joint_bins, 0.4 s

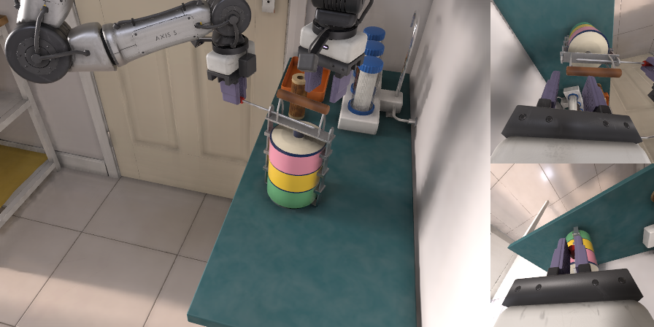R joints -13 26 -43 130 6 -99 48, 205 -132 202, 7 0 -100, -4 100 0, 12. L joints 44 -3 -73 87 41 -102 -18, 399 -125 289, 1 0 -100, -100 9 -1, 40. Torso joints 623. Base. Camera 653 -719 681, -43 60 -67, 81 59 1

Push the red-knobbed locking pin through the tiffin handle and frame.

136 124 131 122 133 126 124 0 128 128 128 128 128 128 128 109 128 128 128 128
